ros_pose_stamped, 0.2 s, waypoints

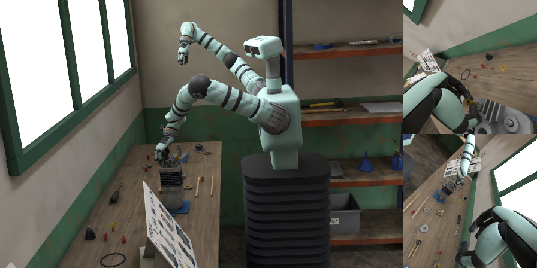R 440 -439 551, 9 -2 -100, 34 94 1, 12, tips 14 22 91, 14 57 92, 6 36 63. L 499 153 225, 1 0 -100, -51 -86 -1, 1, tips 15 -28 90, 16 -47 91, 5 -37 53. Base. Camera 191 1995 886, 7 -96 -28, -100 -5 -7
right_pose: {position: {x: 0.4401, y: -0.4389, z: 0.5505}, orientation: {x: 0.172, y: 0.984, z: -0.005, w: 0.045}}
right_gripper: {position: 0.0116}
right_thumb: {thumb_x: 0.0144, thumb_y: 0.0223, thumb_z: 0.0908}
right_index: {index_x: 0.0143, index_y: 0.0567, index_z: 0.0918}
right_middle: {middle_x: 0.0056, middle_y: 0.0363, middle_z: 0.0626}
left_pose: {position: {x: 0.4990, y: 0.1532, z: 0.2247}, orientation: {x: -0.964, y: 0.266, z: -0.002, w: 0.002}}
left_gripper: {position: 0.0012}
left_thumb: {thumb_x: 0.0153, thumb_y: -0.0284, thumb_z: 0.0903}
left_index: {index_x: 0.0158, index_y: -0.0470, index_z: 0.0914}
left_middle: {middle_x: 0.0053, middle_y: -0.0373, middle_z: 0.0529}
base: {forward: 0.0000, left: 0.0000, turn_left: 0.000}

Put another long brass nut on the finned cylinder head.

right_pose: {position: {x: 0.4406, y: -0.4387, z: 0.5503}, orientation: {x: 0.172, y: 0.984, z: -0.008, w: 0.043}}
right_gripper: {position: 0.0117}
right_thumb: {thumb_x: 0.0138, thumb_y: 0.0205, thumb_z: 0.0912}
right_middle: {middle_x: 0.0057, middle_y: 0.0363, middle_z: 0.0618}
left_pose: {position: {x: 0.4988, y: 0.1536, z: 0.2245}, orientation: {x: -0.879, y: 0.476, z: 0.001, w: -0.001}}
left_gripper: {position: 0.0010}
left_thumb: {thumb_x: 0.0158, thumb_y: -0.0334, thumb_z: 0.0890}
left_index: {index_x: 0.0163, index_y: -0.0421, index_z: 0.0885}
left_middle: {middle_x: 0.0053, middle_y: -0.0374, middle_z: 0.0537}
base: {forward: 0.0002, left: -0.0009, turn_left: 0.000}
